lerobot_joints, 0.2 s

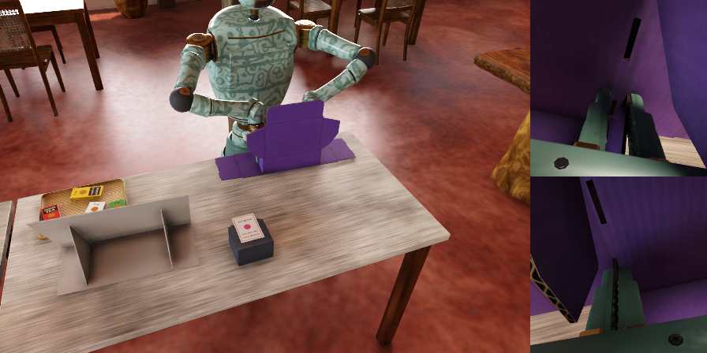R joints 87 32 -108 119 76 -93 133, 436 -117 32, 34 -4 -94, 15 99 2, 3. L joints 96 33 -122 118 63 -72 116, 460 125 23, 41 -7 -91, 15 99 -1, 17. Torso joints 287. Base. Camera 1662 -607 1020, -71 30 -63, 38 92 1
{"right_j1.pos": 86.7, "right_j2.pos": 32.2, "right_j3.pos": -108.1, "right_j4.pos": 119.3, "right_j5.pos": 75.5, "right_j6.pos": -93.1, "right_j7.pos": 133.4, "right_grip.pos": 2, "left_j1.pos": 96.2, "left_j2.pos": 32.9, "left_j3.pos": -121.6, "left_j4.pos": 118.1, "left_j5.pos": 62.7, "left_j6.pos": -72.2, "left_j7.pos": 115.6, "left_grip.pos": 16, "t1.pos": 287.3, "forward.pos": 0.0, "left.pos": 0.0, "turn_left.pos": 0.0}

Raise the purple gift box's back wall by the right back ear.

{"right_j1.pos": 86.3, "right_j2.pos": 32.3, "right_j3.pos": -108.0, "right_j4.pos": 118.1, "right_j5.pos": 75.7, "right_j6.pos": -92.1, "right_j7.pos": 131.9, "right_grip.pos": 4, "left_j1.pos": 96.2, "left_j2.pos": 32.8, "left_j3.pos": -121.6, "left_j4.pos": 117.9, "left_j5.pos": 62.7, "left_j6.pos": -72.2, "left_j7.pos": 115.5, "left_grip.pos": 14, "t1.pos": 287.0, "forward.pos": 0.0, "left.pos": 0.1, "turn_left.pos": 0.0}
